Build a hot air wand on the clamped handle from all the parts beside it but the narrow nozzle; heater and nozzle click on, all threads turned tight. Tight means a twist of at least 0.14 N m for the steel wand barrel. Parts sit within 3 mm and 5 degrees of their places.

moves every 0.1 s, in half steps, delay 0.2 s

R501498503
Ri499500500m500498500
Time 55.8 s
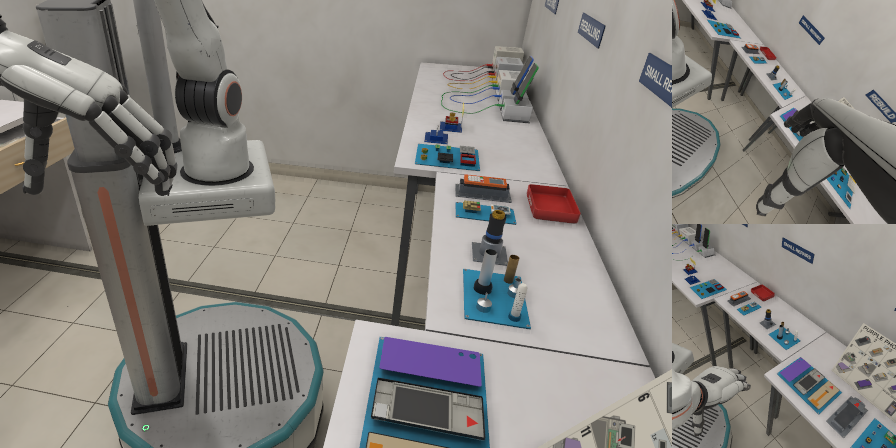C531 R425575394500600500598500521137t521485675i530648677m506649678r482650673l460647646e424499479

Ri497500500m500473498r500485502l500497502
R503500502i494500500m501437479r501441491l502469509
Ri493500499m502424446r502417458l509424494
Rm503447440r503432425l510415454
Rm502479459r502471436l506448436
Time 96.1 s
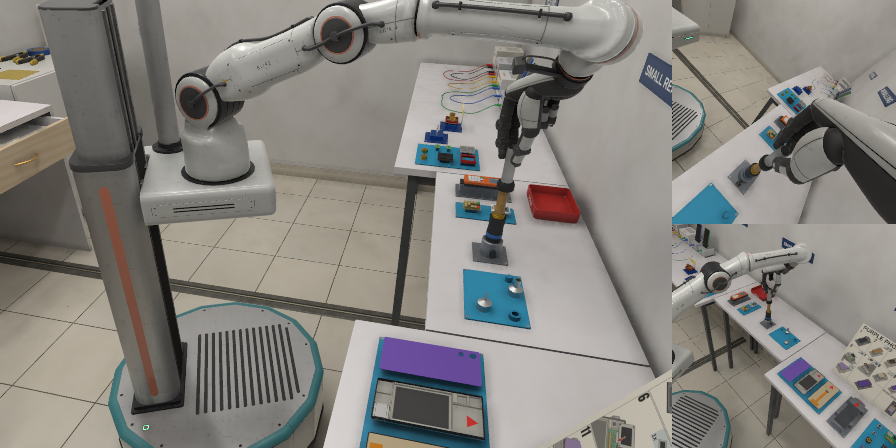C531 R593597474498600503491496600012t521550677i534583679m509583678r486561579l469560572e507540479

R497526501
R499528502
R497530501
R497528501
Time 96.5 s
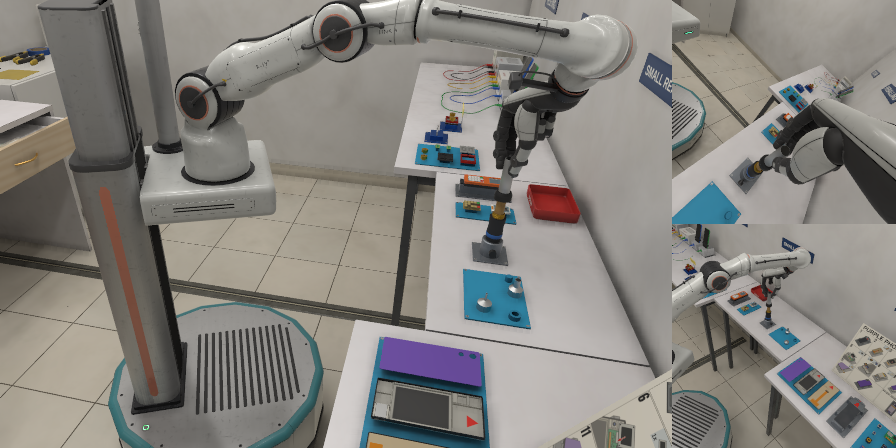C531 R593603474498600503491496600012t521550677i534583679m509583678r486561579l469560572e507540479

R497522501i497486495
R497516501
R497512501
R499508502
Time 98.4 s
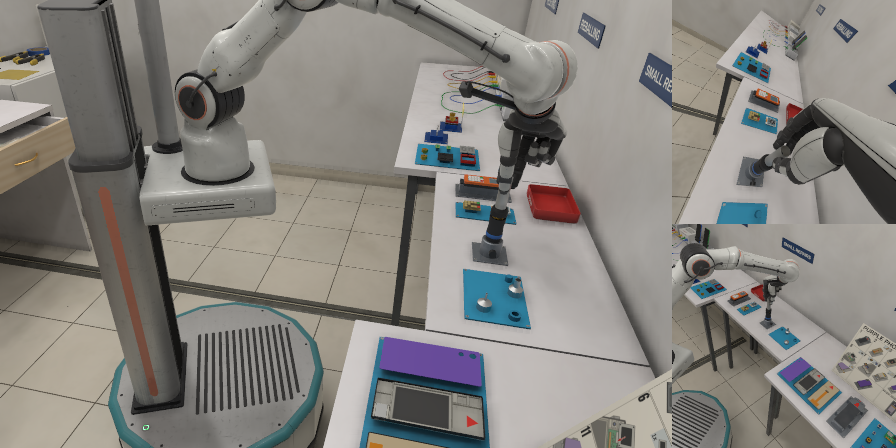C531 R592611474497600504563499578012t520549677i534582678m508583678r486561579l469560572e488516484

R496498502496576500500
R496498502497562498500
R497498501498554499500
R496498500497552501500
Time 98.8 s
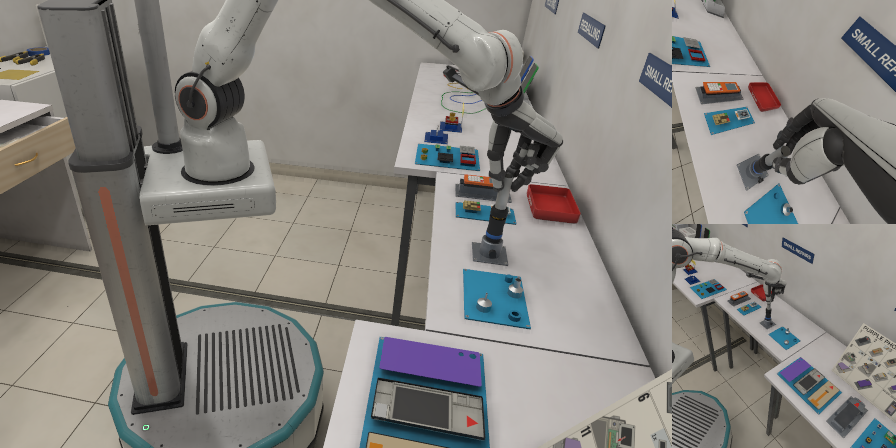C531 R592611474498600504595501532012t520549677i534582678m508583678r486561579l469560572e476505492

R496498502497546501500
R496498502497538501500
R496498502497534501500
R497498501497534501500
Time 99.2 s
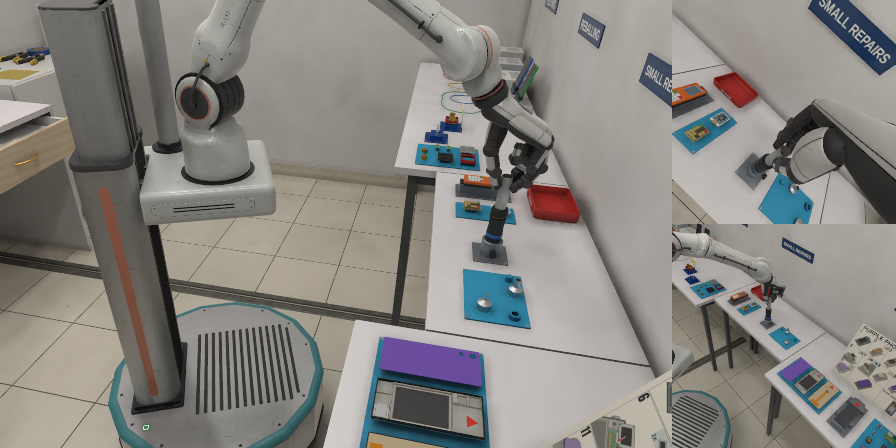C531 R592611474498600504600502497012t520549677i534582678m508583678r486561579l469560572e472502497

R496498502497534501500
R496498502499534502500t505522493i497486495m500491497
R498498503499536502500
R498498503499538502500
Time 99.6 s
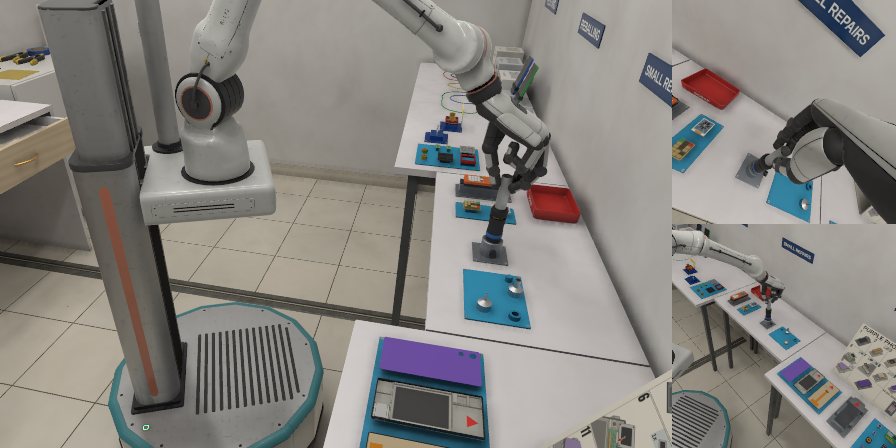C531 R592611474499600504596503471012t520549677i534582678m509583678r486561579l469560572e470500500

R498498503498536503500
R498498503498536503500
R498498503499536502500
R498498503499540502500
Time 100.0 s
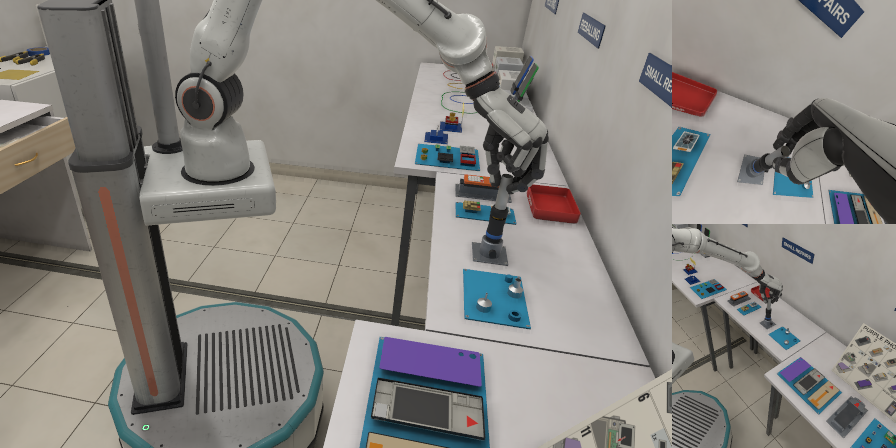C531 R592611474498600504583503445012t520549677i534582678m509583678r486561579l469560572e471501503

R498498503498558503500
R500498504497576505500
R500498504498586506500
R500498504500590504500
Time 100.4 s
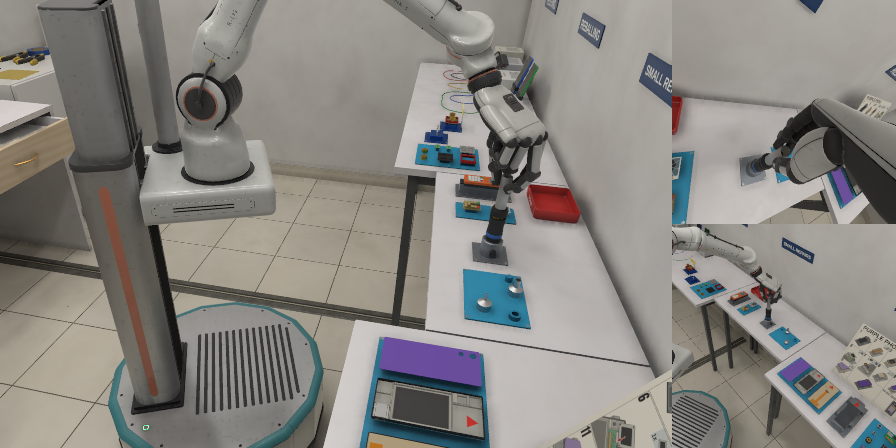C531 R592611474499600503553503415012t520549677i534582678m509583678r486561579l469560572e477503506

R498498503500588504500
R499498502498588506500
R499498502498584506500
R498500503500576504500
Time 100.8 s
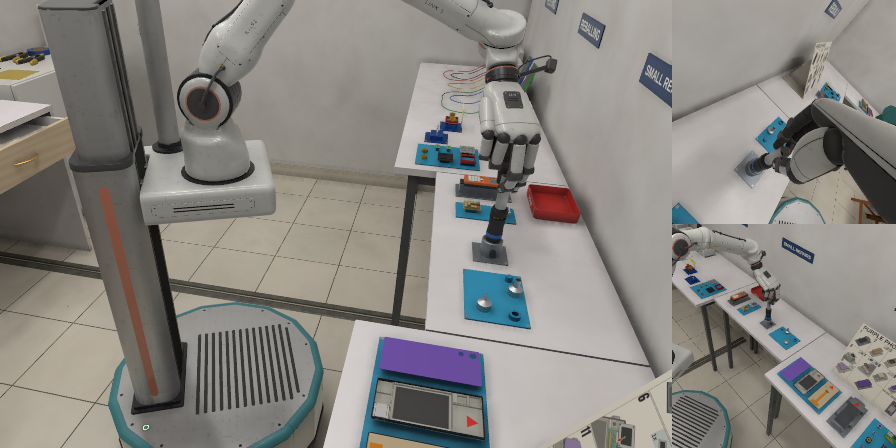C531 R592611474499600503488503401013t521549677i534582678m509583678r486561579l469560572e493514508

R498500503502564504500
R499498502502542504500
R499498502502518504500
R496498502502504501500
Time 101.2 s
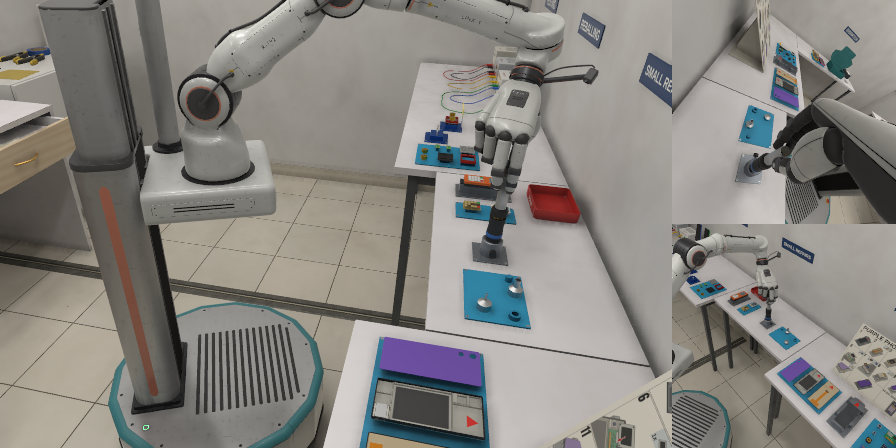C531 R593611474499600502444501417012t521549677i534582678m509583678r486561579l469560572e506528507

hold
hold
Rt502512497i498493497m500496498
R497498501502498501500t499500500i500499500m500500501
R497498501502496501500t500499500i500501500m500501500
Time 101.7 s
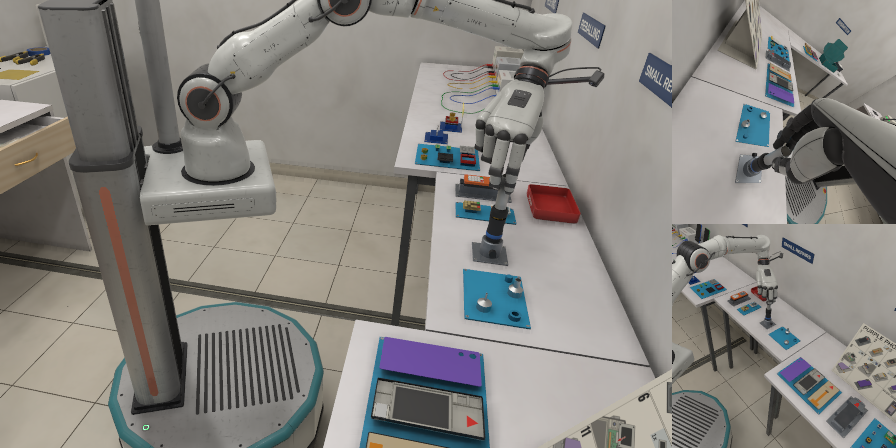C531 R593611475498600503442501418013t521549677i534583678m509583678r486561579l469560572e506529507

R496500502500494500500t500499500i500501500m500502500
R498500503497490498500t500499499i500502499m500502499
R498498503493480496500t500498500i500503500m500503500
R496498502496460495500t500492500i499509500m500509500r500498505l501498505
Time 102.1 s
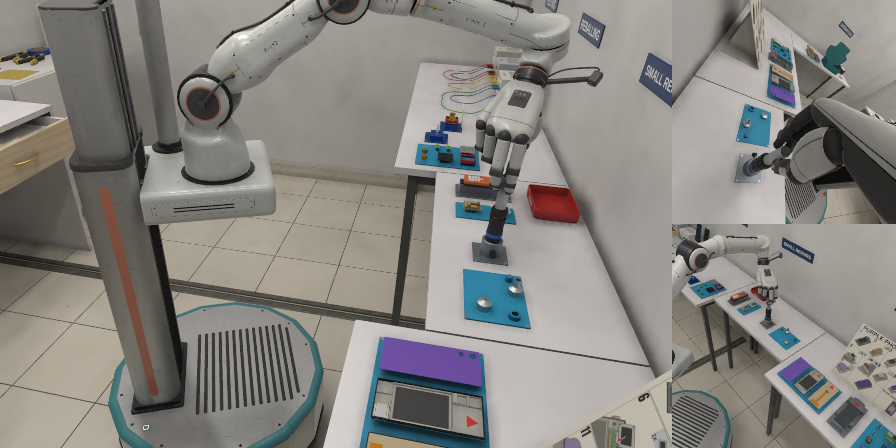C531 R593611475498600502447501415018t521546677i534585678m509585678r486561579l469560572e505527507

R496496502499442497500t500488500i499513500m500515499l500498504
R496496500498428499500t500489499i500511499r500498510l501497508
R497496501498420499500i500506500m500506500l500499505
R497496501500414500500i500502500r500500505l501500504
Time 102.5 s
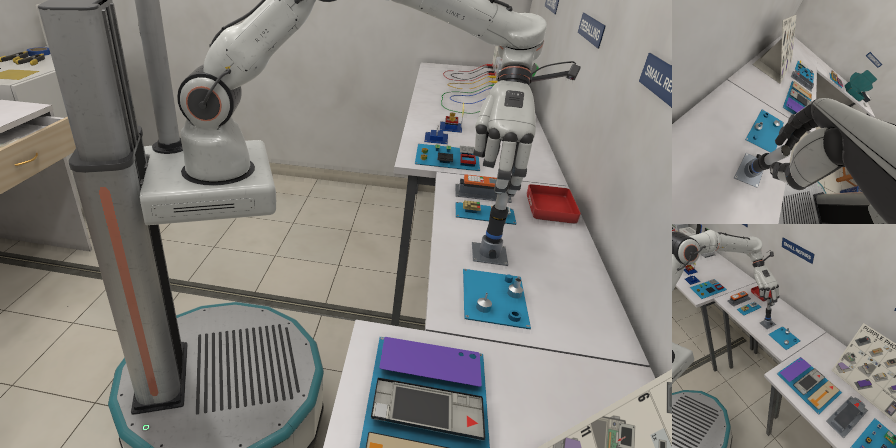C531 R592611475499600500485500401042t521535677i534598678m509599677r486558586l469557577e494515509

R496494500500410500500t501500500r500500503l501500502
R496496500499414497500m500499500r500500503l501500502
R496496500500418496500l500500502
R497496498501426498500r500499502l500500502
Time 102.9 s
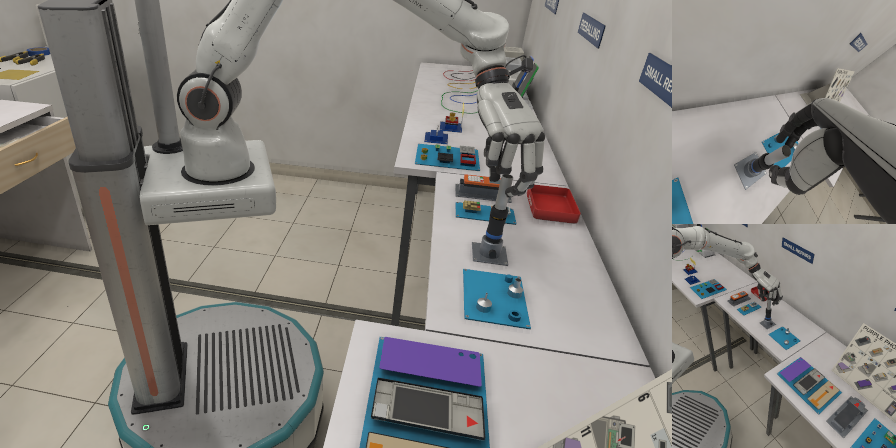C531 R592611475499600500550500413045t521533676i534600678m509600678r486558592l470556582e478504507

R497496498501442498500
R498496496499456497500l501499501
R498496496499464497500l501499501
R498496496501466498500
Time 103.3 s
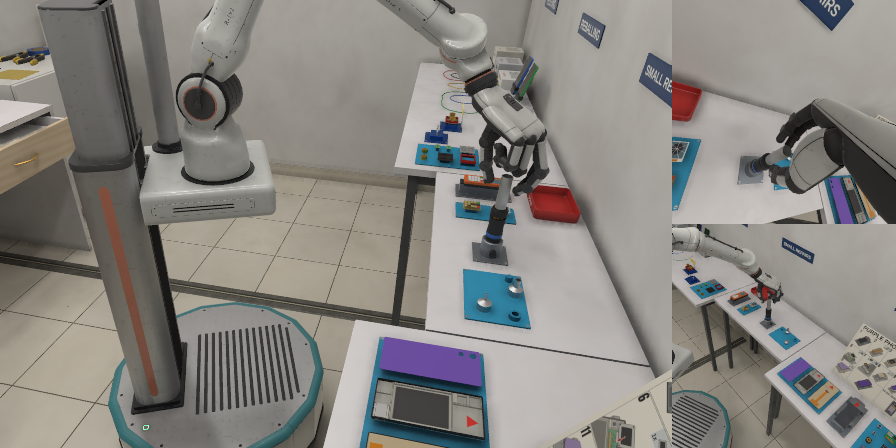C531 R592612475499600499583500444045t521534676i534600678m509600678r486557594l469556584e471500504

R498496496501466498500
R498496496501466498500
R496498495501468498500
R498498496500468500500
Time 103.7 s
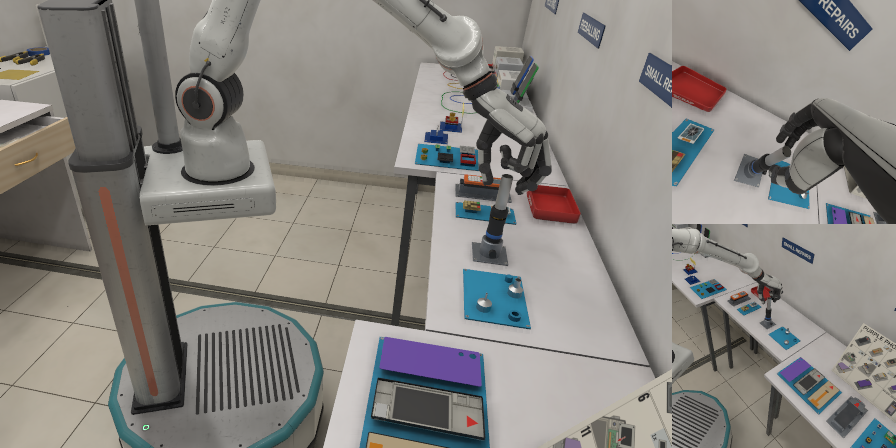C531 R592611475499600499595500468045t521534676i534600678m509600678r486557594l470555585e469500502

R498498496502468501500
R499498497503468499500
R499498497501468498500
R498498499500466500500
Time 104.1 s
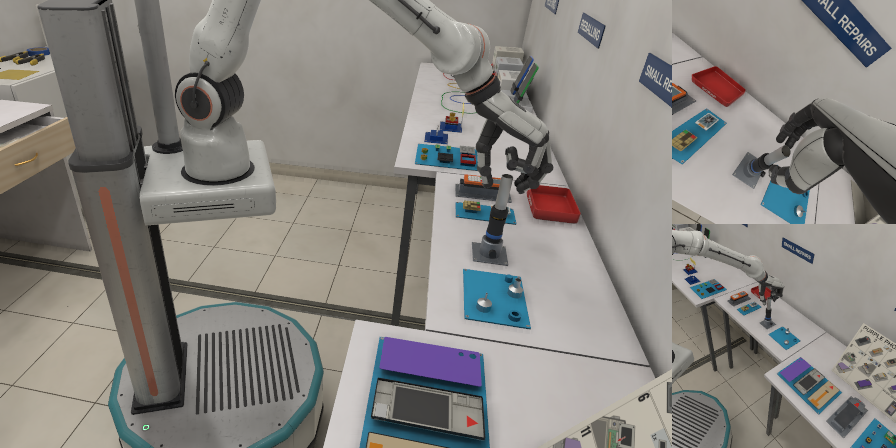C531 R592611474500600499600500493045t521534676i534600678m509600678r486557594l470555585e470501499

R498500499502460501500
R498498499503454499500
R499498497503450499500
R498498499502446501500
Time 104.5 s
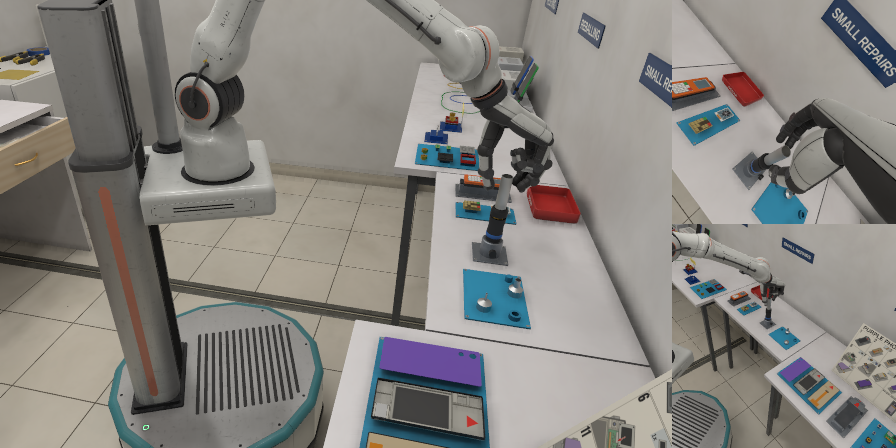C531 R592611474500600499597500523045t521534676i534600678m509600678r486557594l470555585e473503495

R498500499502432501500
R498500499502420501500
R499500497501418503500
R499500497501424503500
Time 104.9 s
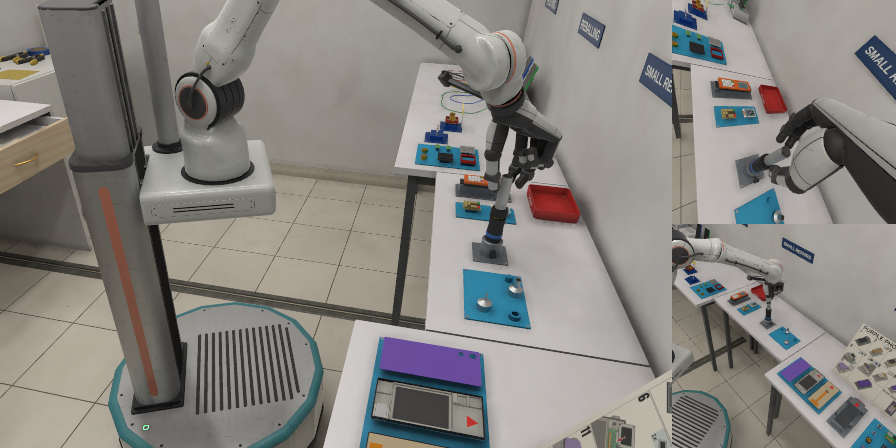C531 R592611474501600499573500568045t521534676i534600678m509599678r486557594l470555585e483510488

R497506498502438504500
R496514500502454504500
R497524501501462503500
R498534499501464503500
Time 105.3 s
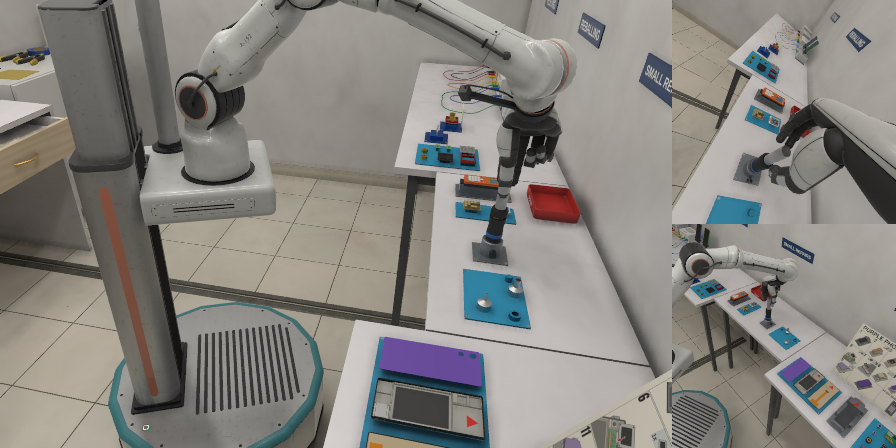C531 R592612474501600500532500595045t521534676i534600678m509599678r486557594l470555585e494522482

R498542499501464503500
R497546501501464503500
R497544501499466502500
R499540502499468502500
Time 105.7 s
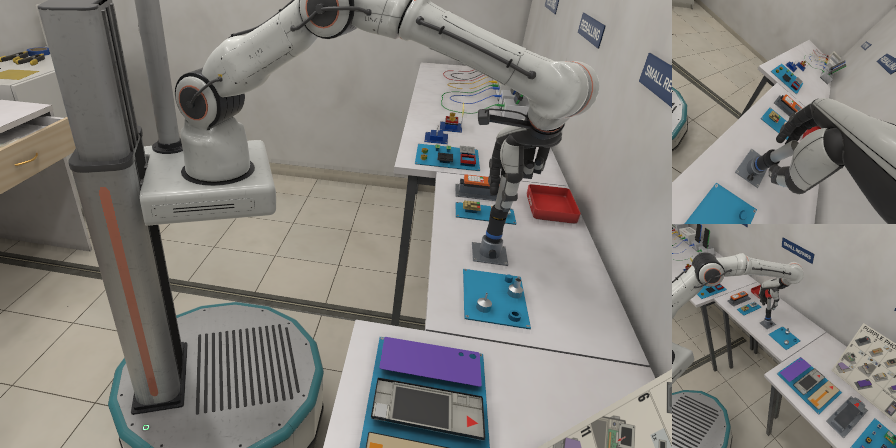C531 R592621474501600500505500600045t521534676i534600678m509599678r486557594l470555585e503533480

R499528502499476502500
R497518501499482502500
hold
hold
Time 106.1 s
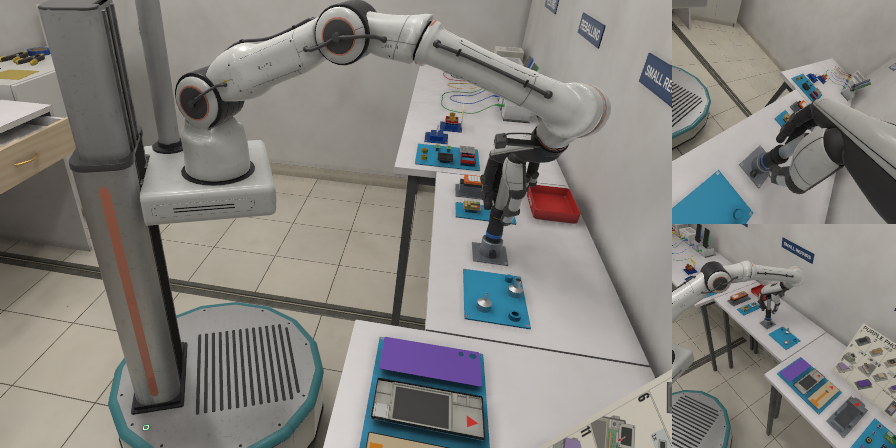C531 R592628474500600500485500599045t522534676i534600678m509599678r486557594l470555585e508543480

R496498502500500500500
hold
R499498502t500501500i500498500m500498500
Rt500504500i500495500m500495500
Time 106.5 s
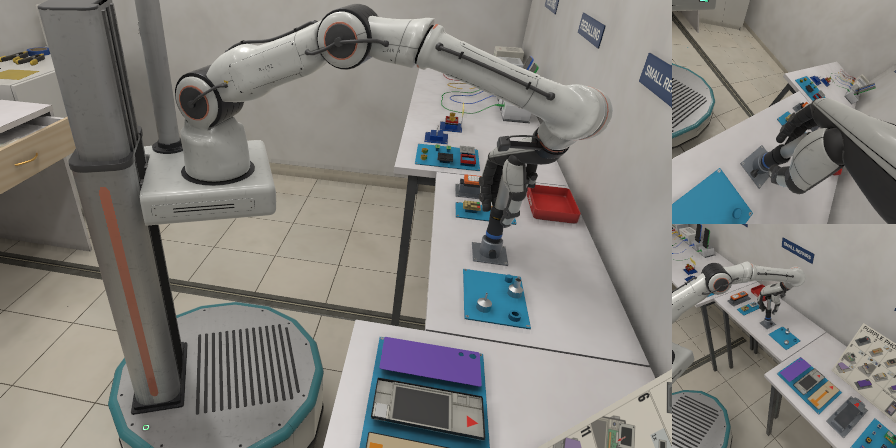C531 R592629474500600500484500599045t522534676i534600678m509599678r486557594l470555585e509543480

Ri500495500m500495500
Rt500503500i500495500m500495500
Rt500503500i500495500m500495500
Ri500495500m500495500
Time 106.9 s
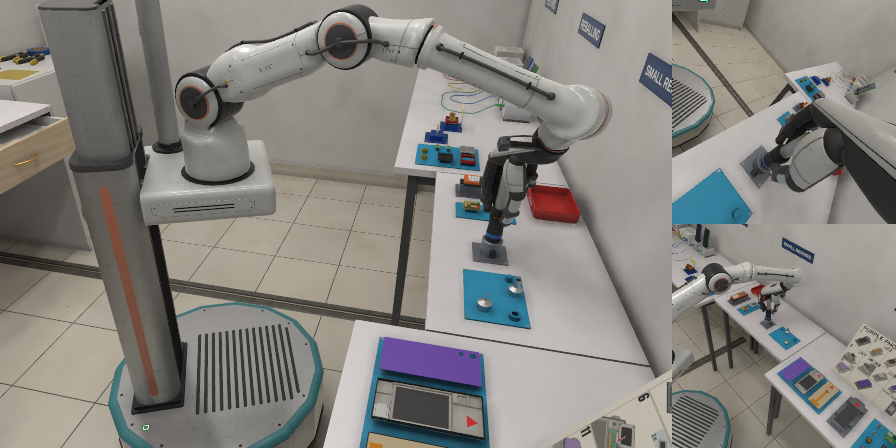C531 R592629474500600500484500599036t522537676i534594678m509594678r486557594l470555585e509543480

Rt500503501i500495500m500499500
Rt500503501i500500499m500501500
Rt499500500i500498499m500498499
Rt500507498i499494499m500494498r500500498l500500499
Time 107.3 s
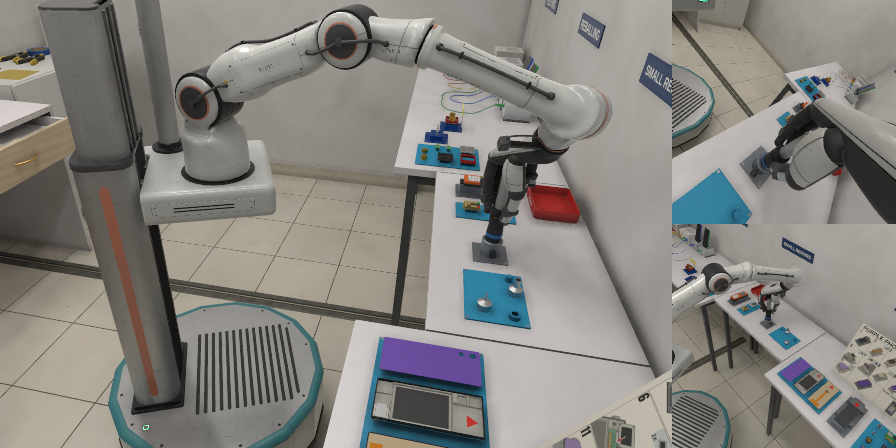C531 R592628474500600500484500599031t522540677i534591678m509592678r486557594l470555585e509543480

Rt501515496i498490498m500490497r500500496l501500496
Rt502521494i498487497m499488496r500500496
Rr500500496l501501496
R500498500500510500500t502521494i498487497m499488496r500500496l501501496
R500498500500522500500i498487496r500500496
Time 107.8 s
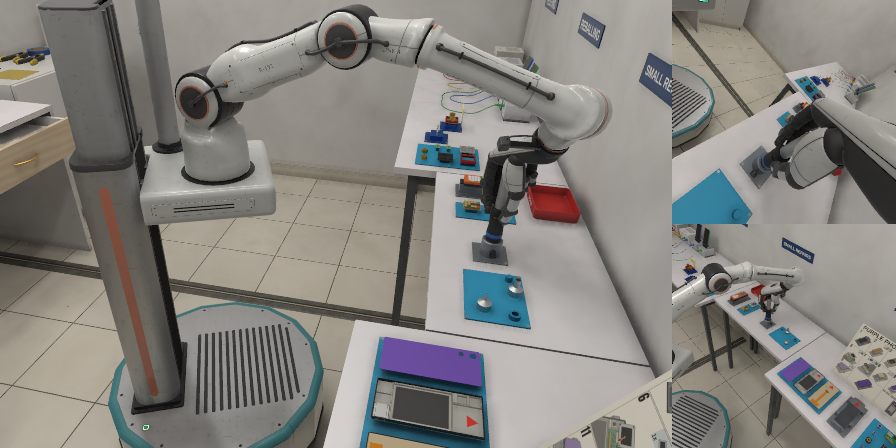C531 R592629474500600500484500599027t522542676i534589678m508590678r486557589l470556580e509543480

R500498500498540499500r500501496l500501497
R500498500499558497500r500501496l500501497
R498496499499574497500
R498496499499584497500t500522493r499501496l500501497
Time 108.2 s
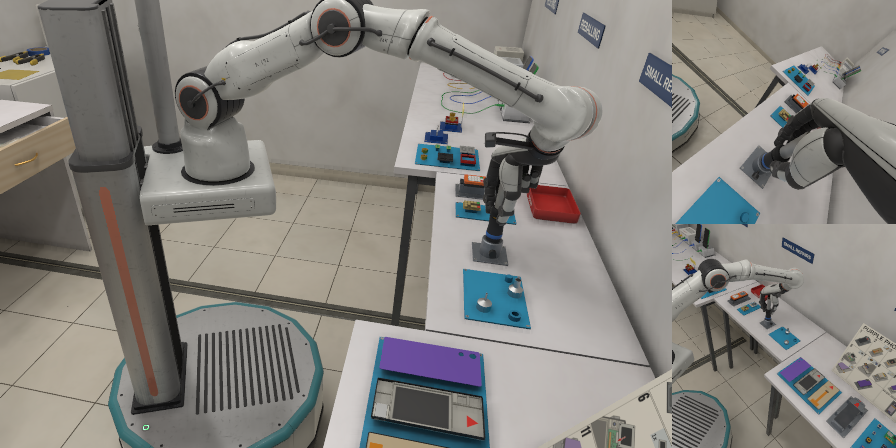C531 R592629474499600500513500599026t523541676i534589678m508589678r486557584l470557576e503534480

R498496499500588496500
R498496499499588494500
R496496500498586496500m500490496r500502499l500501499
R496494500498582496500
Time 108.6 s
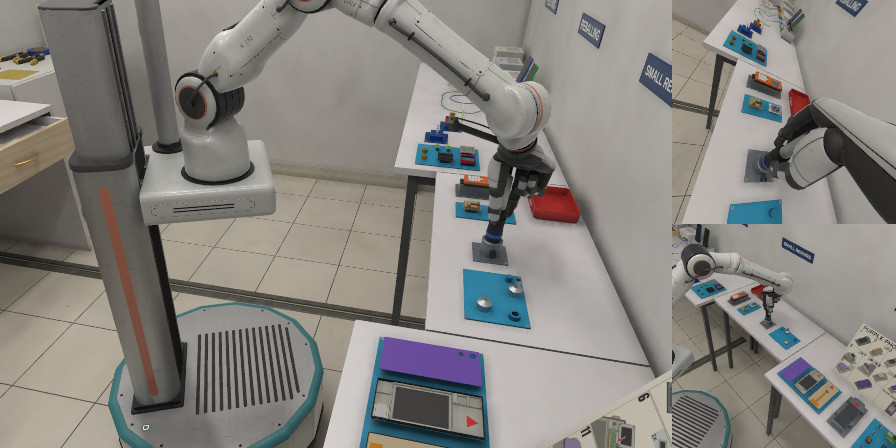C531 R592629475498600501571501570026t523541676i534588678m508589678r486558581l469558573e490517485

R497494501498576496500
R497494501498556496500r499502499
R498494499497540498500
R498496499497532498500
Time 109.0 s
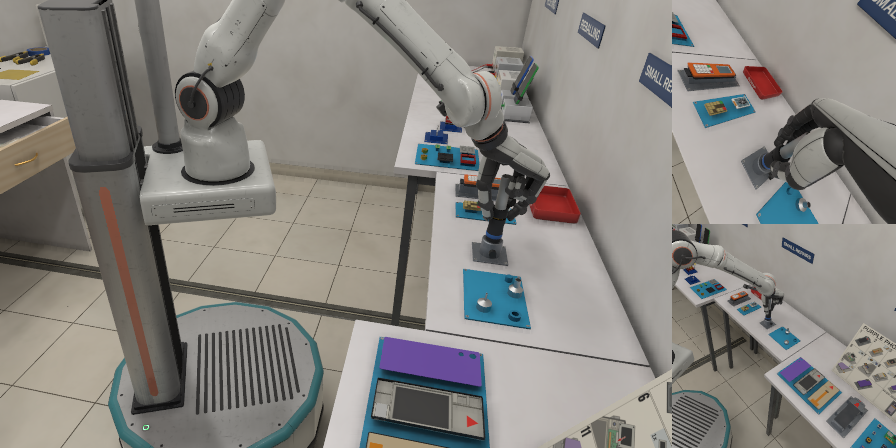C531 R592629475500600501597500522026t522542676i534588678m508590678r486560580l469559573e481508492

R498494499498530499500
R497494501497528501500
R497494501497528501500
R497494501498528499500
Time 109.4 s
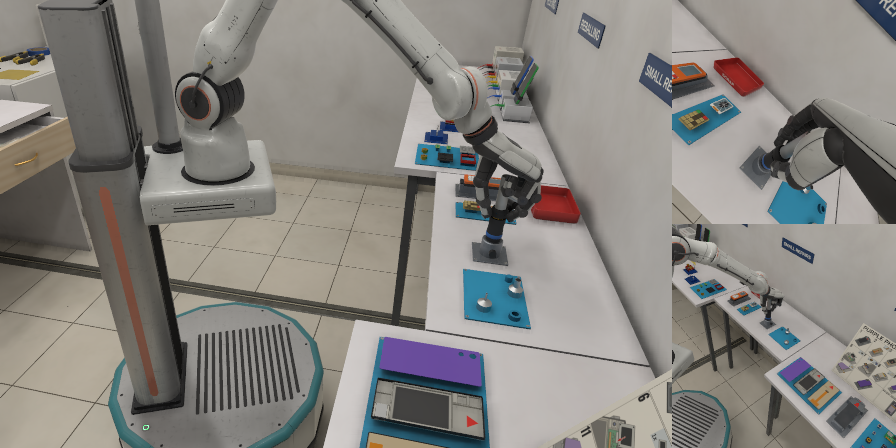C531 R592629475500600501600500498026t522542676i535589678m508590678r485561580l469559572e478505496

R497494501498524499500
R499494502500522500500
R499494502500520500500
R497494501500522500500
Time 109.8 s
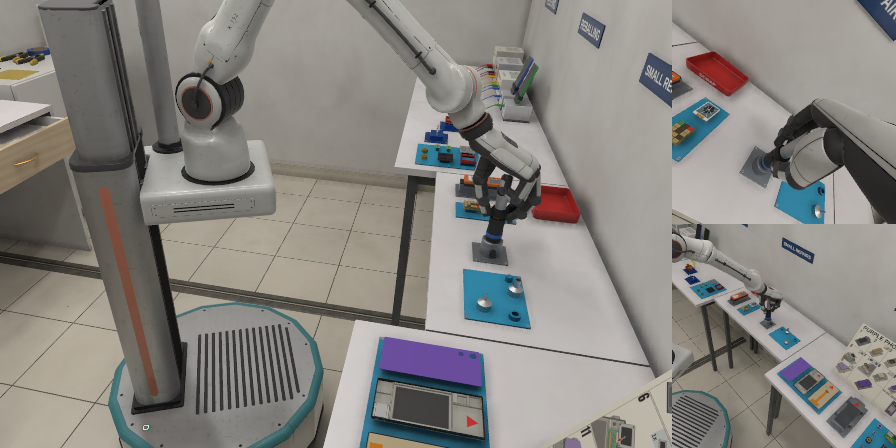C531 R592629475500600500598500479026t521542676i534588678m508590678r485561580l469559572e477504498

R499494502500522500500
R499494502500522500500
R499494502500522500500
R498494503500522500500
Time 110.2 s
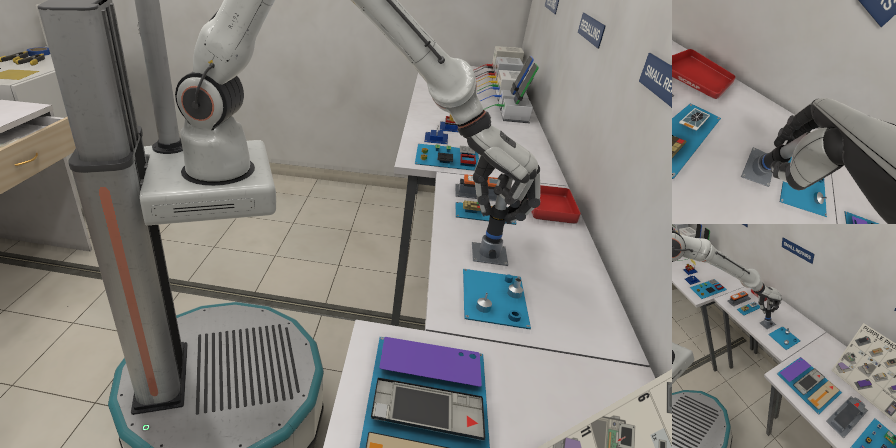C531 R592629474500600500593500463026t521542676i534588678m508590678r485561580l469559572e477504500

R498494503499530502500
R498496503499540502500t504521494m500487495
R498496503500544500500
R498494503500546500500
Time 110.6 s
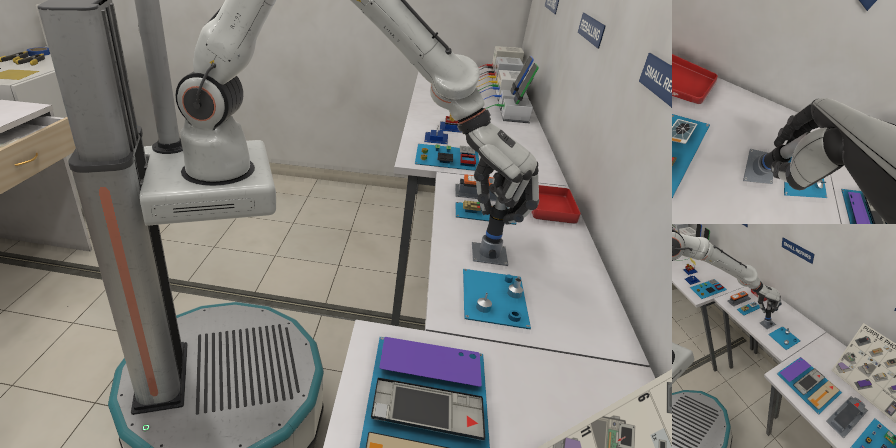C531 R592629474500600500582500443026t520542676i534588678m508590678r485561580l469559572e479505503

R498496503500558500500
R498496503499578502500
R498494503499590502500
R500496504499594502500
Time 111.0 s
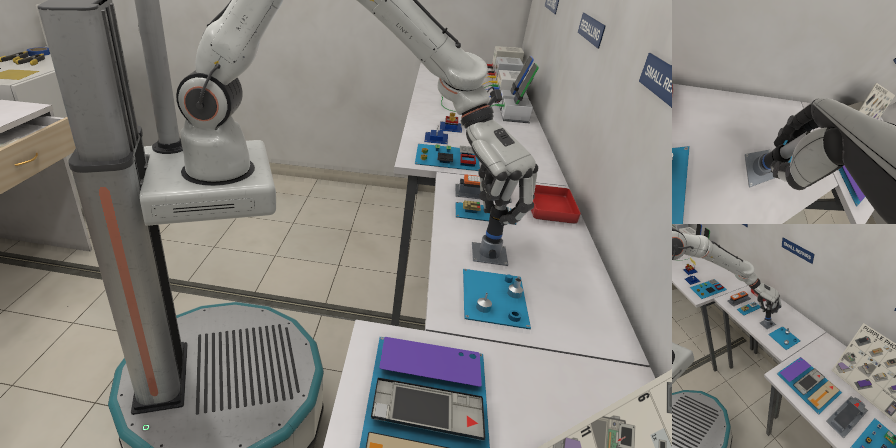C531 R592629474501600500548500413026t521542676i534588678m508590678r485561580l469559572e485508506

R498496503502594501500
R498496503502592501500
R500496504501586503500
R500496504502572504500
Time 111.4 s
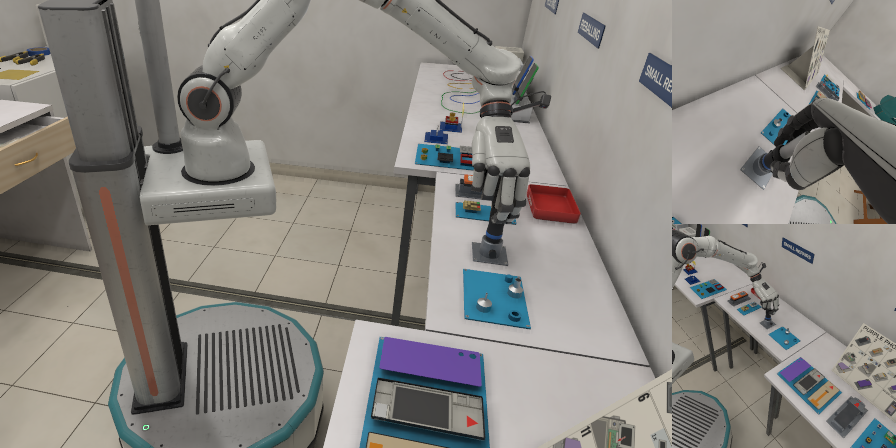C531 R593629474501600499480500402026t522542676i534588678m508590678r485561580l469559572e499521509

R497496505503554502500
R497496505503530499500
hold
hold
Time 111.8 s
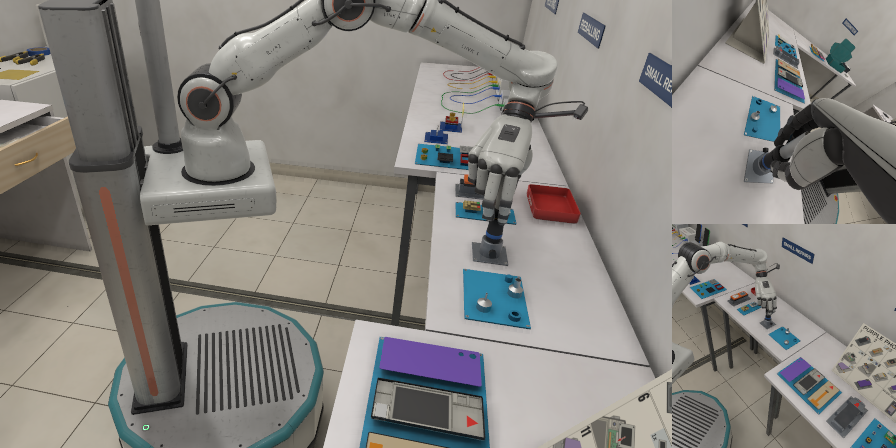C531 R593629474501600499443499418026t522542676i534589678m508590678r485561580l469559572e508532508

Rt501515496i498491497m500492497
R497496505502498501500t500504499i499497499m500497499
R497496505502496501500t500499500i500501500m500501500
R497496505502496501500t500499500i500501500m500501500
R497496505502490501500t500498500i500501500m500502500
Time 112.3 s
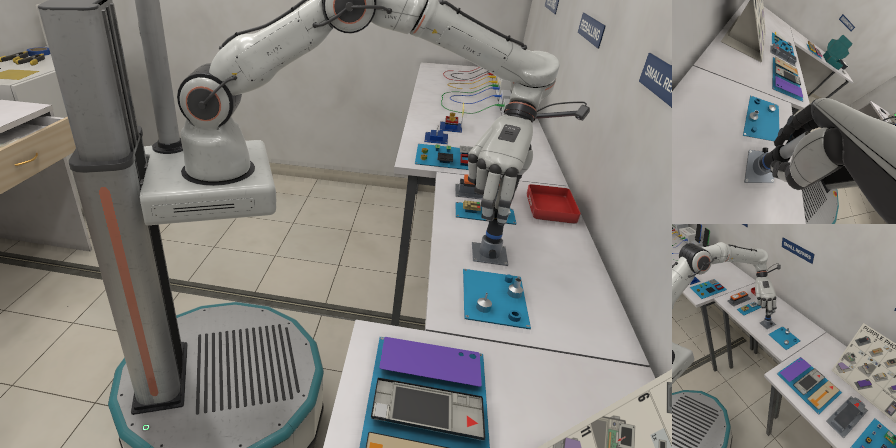C531 R593629474500600499444499417028t522541676i535590678m508591679r485561580l469559572e508532508

R496498502502480501500t500498500i500501500m500502500
R496498502500460500500t500494500i499507499m500506499r500499502l500499502
R496498502500442500500t500494500i499509499m500508499r501496505l501497504
R496496502500426500500i499507499m500505499r500497509l501497508
